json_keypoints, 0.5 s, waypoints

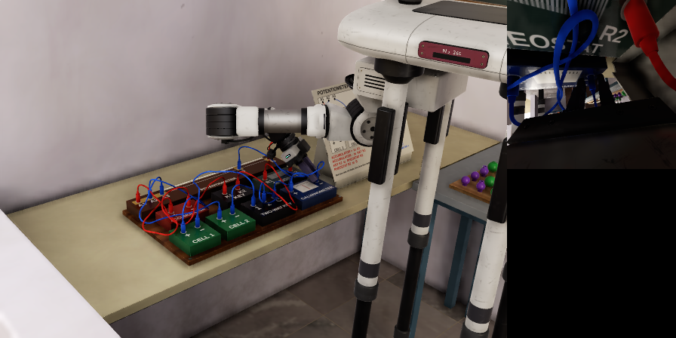R 479 -165 864, -65 -22 -73, 31 -95 1, 23. Base. Camera -393 1315 1676, 54 -72 -42, -79 -61 3
{"arm": {"points": [557.4, -139.1, 951.3, 472.7, -145.0, 863.9, 485.9, -185.5, 864.2]}, "base": [0.0, 0.0, 0.000]}

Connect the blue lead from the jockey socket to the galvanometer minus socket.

{"arm": {"points": [612.1, -97.7, 1073.9, 534.3, -101.5, 980.2, 547.6, -142.0, 980.5]}, "base": [0.0, 0.2, 0.000]}
